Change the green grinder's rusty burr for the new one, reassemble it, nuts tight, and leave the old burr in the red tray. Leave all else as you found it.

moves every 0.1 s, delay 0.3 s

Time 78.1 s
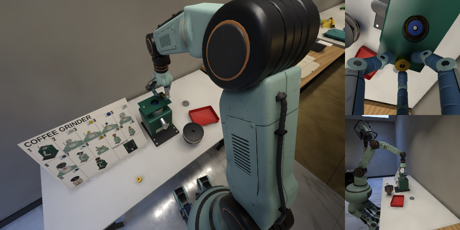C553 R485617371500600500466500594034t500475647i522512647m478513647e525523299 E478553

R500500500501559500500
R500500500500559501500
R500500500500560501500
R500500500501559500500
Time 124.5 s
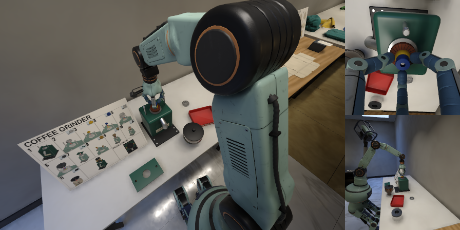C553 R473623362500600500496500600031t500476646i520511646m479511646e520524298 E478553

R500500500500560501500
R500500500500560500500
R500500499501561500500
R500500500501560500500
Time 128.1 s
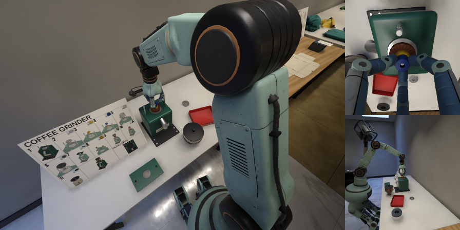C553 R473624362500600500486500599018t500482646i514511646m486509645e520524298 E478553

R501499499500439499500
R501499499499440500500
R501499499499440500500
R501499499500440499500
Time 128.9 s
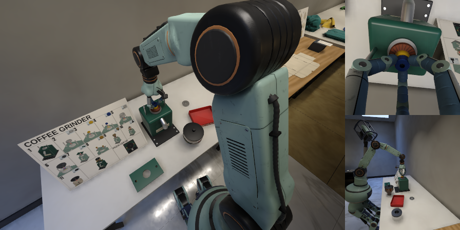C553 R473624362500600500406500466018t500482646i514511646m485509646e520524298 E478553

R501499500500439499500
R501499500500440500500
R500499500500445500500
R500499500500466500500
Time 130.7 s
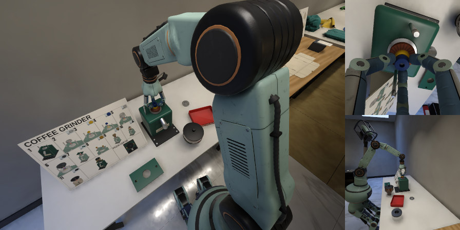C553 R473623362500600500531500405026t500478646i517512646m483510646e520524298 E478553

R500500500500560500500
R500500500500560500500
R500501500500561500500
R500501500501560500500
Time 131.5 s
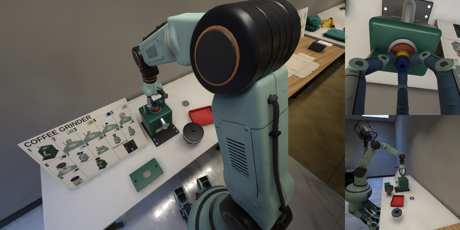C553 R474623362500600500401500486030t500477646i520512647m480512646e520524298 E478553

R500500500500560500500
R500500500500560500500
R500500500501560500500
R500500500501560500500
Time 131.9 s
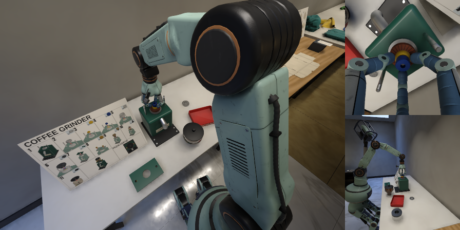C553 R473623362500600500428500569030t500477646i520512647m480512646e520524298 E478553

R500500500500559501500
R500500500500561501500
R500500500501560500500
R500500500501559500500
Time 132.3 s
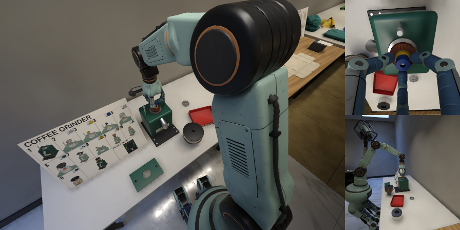C553 R473623362501600500508500600030t500477646i520512647m480512646e520524298 E478553

R500500500500559500500
R500500500500560501500
R500500500501559501500
R500500500500559500500
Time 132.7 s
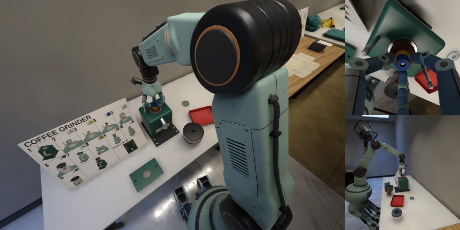C553 R473623362500600500583500555030t500477646i520512647m480512646e520524298 E478553

R500500500500560500500
R500500500500547500500
R500500500500523500500
hold
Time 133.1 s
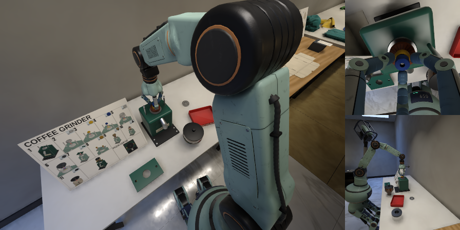C553 R473623362500600500595500470030t500477646i520512647m480512646e520524298 E478553

hold
R500500500500499500500t500505500i496497500m504498500
R500500500500498500500
R500500500500496500500t500505500i496497500m504498500
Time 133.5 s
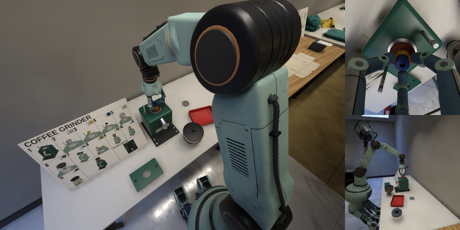C553 R473623362500600500574500433030t500477646i520512647m480512646e520524298 E478553

R500500500500491500500t500501500i496497500m504497500
R500500500500472500500i498499500m499500500
R500500500500452500500t500506497i493495496m507496496
R500500500500442500500t500513494i486490491m515492492
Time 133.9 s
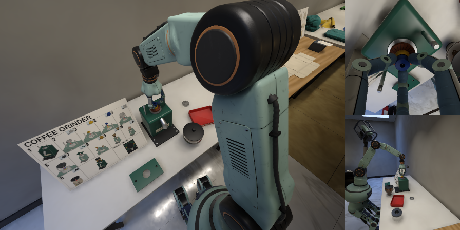C553 R473623362500600500576500435023t500481647i517510647m483510647e520524298 E478553

R500500500500441500500t500517491i481486487m520489488
R500499500500440500500m518490489
R499499500500440500500t500516492m517490490
R499499500500439499500m516489490
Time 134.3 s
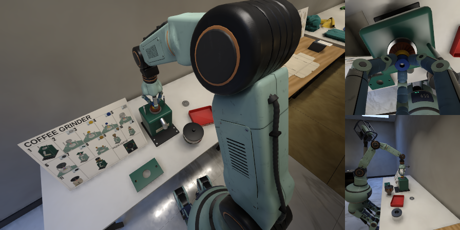C553 R473623362500600500600500490020t500482646i514510646m485509646e520524298 E478553

R500499499500439499500i483486488
R500499499499440500500
R500499499499441500500
R500499499500440500500
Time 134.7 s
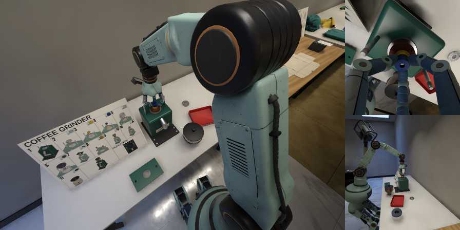C553 R473623362500600500570500572018t500482646i514510646m486509645e520524298 E478553

R500499499500440500500
R500499499500441499500
R500499499500440499500
R500499499499441500500i483485488
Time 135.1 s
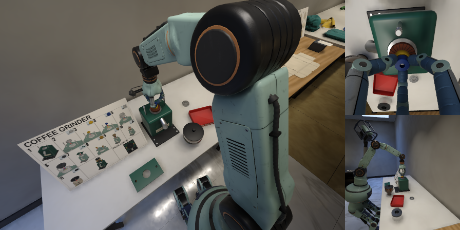C553 R473623362500600500487500599018t500483646i514510646m486509645e520524298 E478553

R501499499499440500500
R501499499500439499500
R501499499500441499500
R501499500499441500500i484484488
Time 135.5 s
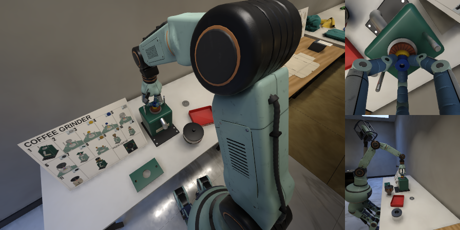C553 R473623362500600500415500552018t500482646i514510646m485509645e520524298 E478553

R501499500499440500500
R501499500500440500500
R501499500500441500500
R501499500500440499500
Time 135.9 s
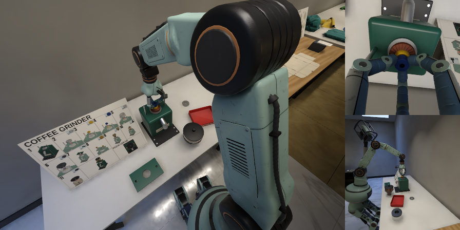C553 R473623362500600500406500466018t500482646i514510646m486509645e520524298 E478553

R500499500500440499500
R500499500500441500500
R501499500500444500500
R500499500500465500500
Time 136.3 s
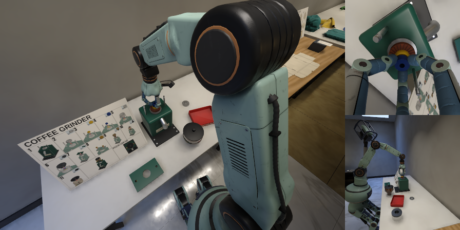C553 R473623362500600500469500405018t500482646i514509646m486509645e520524298 E478553

R500499501500488500500
Rt500513494i487485490m512490493
Ri489487492m510491495
Rt500510496i490491494m508493496
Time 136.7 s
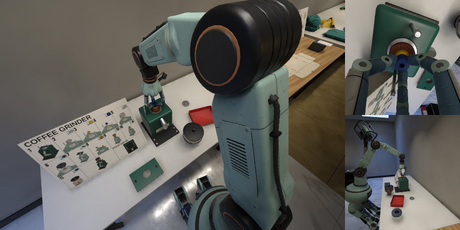C553 R473623362500600500541500409018t500482646i514509646m486508645e520524298 E478553

R500499500500501500500t500504498i497496498m503498498
R500499500500503500500t500499500i501501500m500501500
R500500501500504500500t500497500i503502500m498502500
R500500501500509500500t500497500m497501500
R500500500500528500500
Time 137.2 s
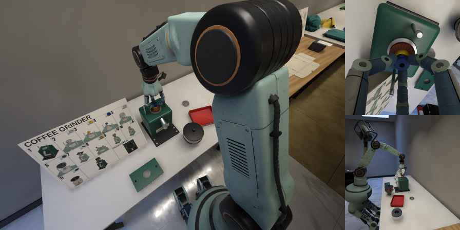C553 R473623362500600500542500409020t500481646i515509646m485509646e520524298 E478553

R500500500500548500500
R500500500500557500500
R500500500500559500500i502500500m499501500
R500500500501561500500t500499500
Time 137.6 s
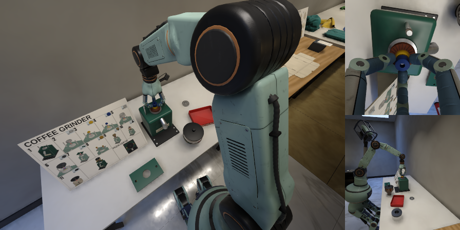C553 R473623362500600500512500401026t500478646i517511646m482511646e520524298 E478553

R500500500501561500500m498501500
R500500499500560500500i501501500
R500500500500560501500t500499500
R500500500500559501500i501500500
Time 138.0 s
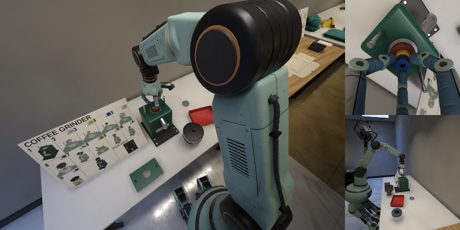C553 R473623362500600500431500428028t500478646i519511646m481511646e520524298 E478553

R500500500500559500500
R500500500500559500500
R499500500500560500500
R500500500500559500500
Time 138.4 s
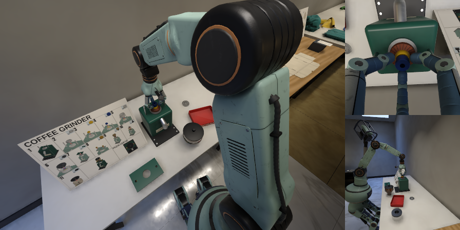C553 R473623362500600500400500509030t500477646i520512646m480511646e520524298 E478553

R500500500501560500500
R500500500501561500500
R500500500500561501500
R500500500500560501500
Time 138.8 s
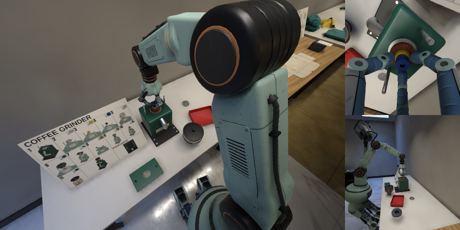C553 R473623362500600500444500583030t500476646i520511646m480511646e520524298 E478553

R500500500500560500500
R500500500500560500500
R500500500501559500500
R500500500501560500500
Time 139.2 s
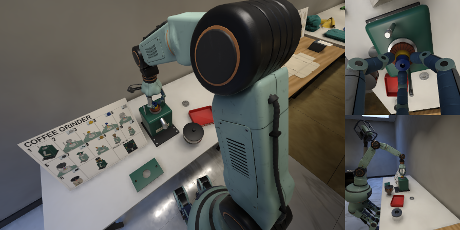C553 R473623362500600500532500595030t500476646i520511646m480511646e520524298 E478553

R500500500501559501500
R500500500500560501500
R500500500500560500500
R500500500500560500500
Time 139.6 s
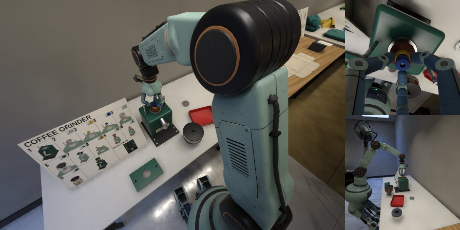C553 R473623362500600500593500536030t500476646i520511646m480511646e520524298 E478553

R500500500500556500500
R500500500500535500500
R500500500500512500500
hold
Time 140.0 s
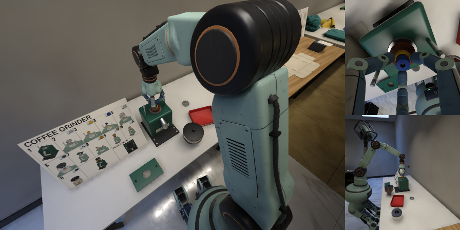C553 R473623362500600500586500449030t500476646i520511646m480511646e520524298 E478553

hold
R500500500500499500500t500505500i496498500m503498500
R500501500500497500500
R500501500500496500500
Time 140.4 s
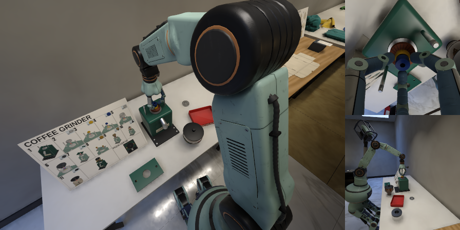C553 R473623362500600500574500433030t500476646i520511646m480511646e520524298 E478553

R500500500500492500500t500505500i496498500m503498500
R500500500500472500500t500499500i496498500m503498501
R501500500500451500500t500499500i501500500
R501500500500442500500t500506497i494495496m507497497
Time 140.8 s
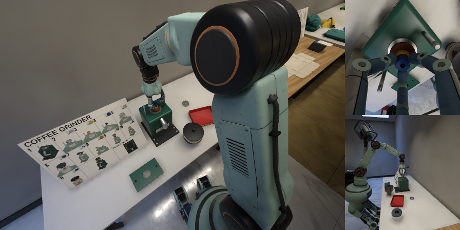C553 R473623362500600500577500436023t500481647i517510646m483510646e520524298 E478553

R500500500500440500500t500514494i487490492m514494492
R499500500500439499500t500519491i480487488m519491488
R500499500500440499500
R500499500500440500500t500516492m518490489
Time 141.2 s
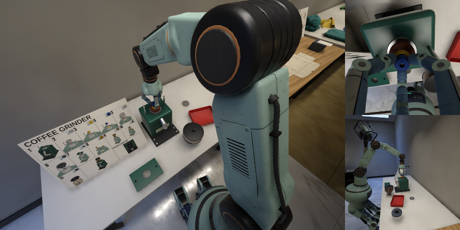C553 R474623362500600500600500502021t500481647i516510646m484508647e520524298 E478553

R501499500499440500500
R501499500499439500500i482489489
R500499500500441500500
R500499500500440500500
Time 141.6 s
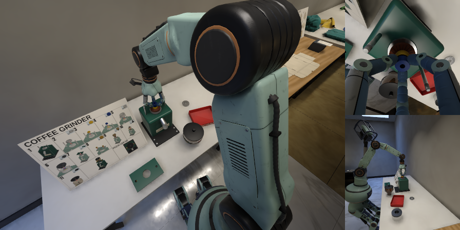C553 R473623362500600500561500580019t500483646i515509646m485509646e520524298 E478553

R501499500500440499500
R501499500500441499500
R500499500500440500500
R500499500499440500500i482488489m518489488
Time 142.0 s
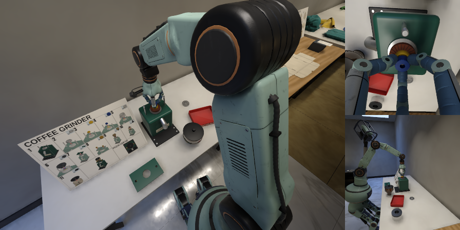C553 R473623362500600500476500597019t500483646i515509646m485509646e520524298 E478553

R500499500500441499500
R500499500500441499500
R500499500500441500500
R500499500499440500500
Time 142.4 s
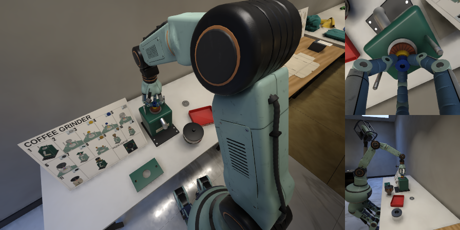C553 R473623362500600500409500542019t500483646i515509646m485509646e520524298 E478553

R500499500500439500500
R500499500500439500500
R500499500500440499500
R500499500500439499500
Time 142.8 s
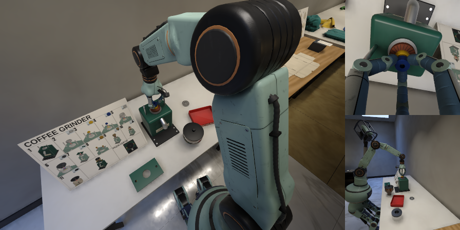C553 R473623362500600500411500455018t500483646i515509646m485508646e520524298 E478553

R500499500500440500500
R500499500500440500500
R500499500500444500500
R500499500500465500500
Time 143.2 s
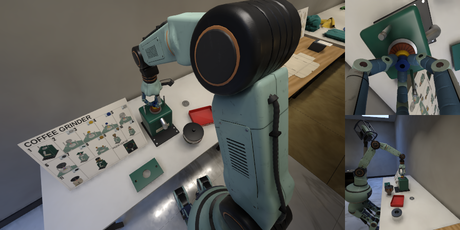C553 R474623362500600500479500402018t500483646i515509646m485508646e520524298 E478553

R500499500500487500500
Rt500513494i486490492m515490491
Rt500511496i489492494m512492493
hold
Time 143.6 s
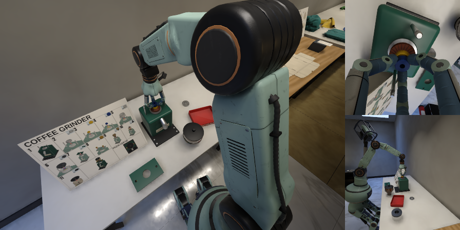C553 R474623362500600500542500409018t500483646i515509646m485508646e520524298 E478553

Rt500511495
R500499500
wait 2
R500498500500501500500t500506498i494496497m506496497
R500498500500503500500t500500501i499500500m501500500
R500499500500504500500t500498500i502501500m498501500
R500499499500508500500t500496500i503502500m497502500
R500500500500526500500t500496499i503502499m497501499
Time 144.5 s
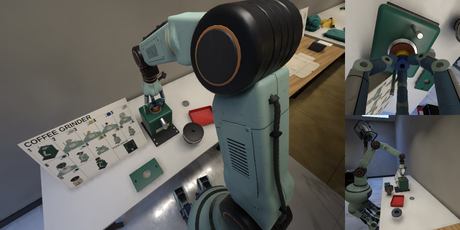C553 R474623362500600500542500409019t500482647i515509646m484509646e520524298 E478553

R500500500500545500500
R500500500500555500500m499501500
R500500500500556501500t500499500i501500501m499501501
R500500500500557501500i501500501
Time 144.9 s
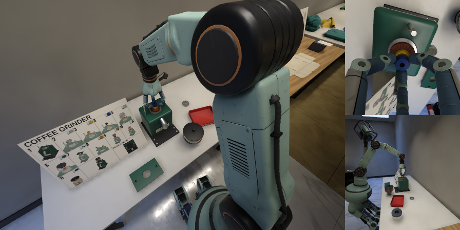C553 R473623362500600500524500403026t500478647i518511646m482510646e520524298 E478553

R500500500500557500500
R500500500500557500500
R500500500500557500500
R500500500500556500500
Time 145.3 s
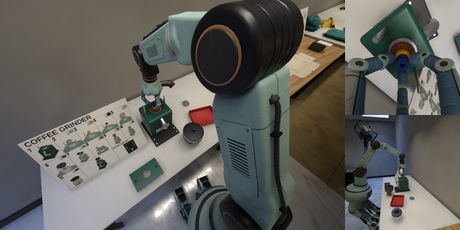C553 R473623362500600500444500417030t500477647i520511646m480511647e520524298 E478553

R500500500500555500500
R500500500500557500500
R500500500500557500500
R500500500501556500500
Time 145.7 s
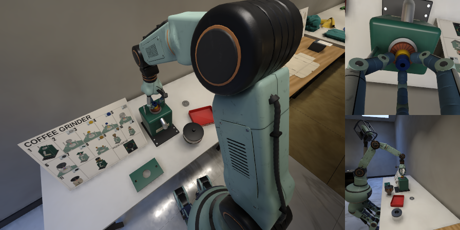C553 R473623362500600500401500487030t500477647i520511647m480512647e520524298 E478553

R500500500501557500500
R500500500500557501500
R500500500500556501500
R500500500500555500500
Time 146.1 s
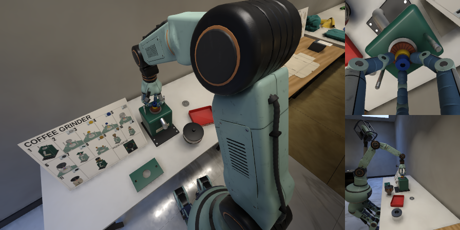C553 R473623362500600500424500565030t500477647i520511647m480512647e520524298 E478553

R500500500500557500500
R500500500501557500500
R500500500501556500500
R500500500500556501500
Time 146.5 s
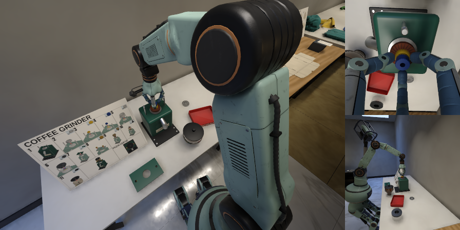C553 R473623362500600500498500600030t500477647i520511647m480512647e520524298 E478553

R500500500500555501500
R500500500500556500500
R500500500500556500500
R500500500501556500500
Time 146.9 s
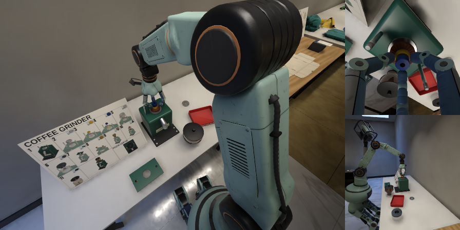C553 R473623362500600500574500567030t500477647i520511647m480512647e520524298 E478553

R500500500501553500500
R500500499500532500500
R500500500500512500500
hold
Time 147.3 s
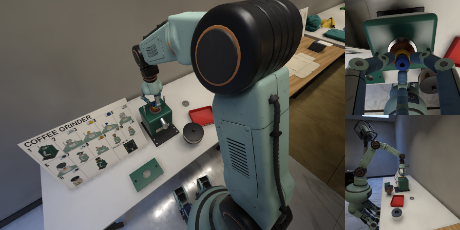C553 R473623362500600500599500489030t500477647i520511647m480512647e520524298 E478553

R500500500
hold
hold
R500500500500499500500t500505500i495498500m505497500
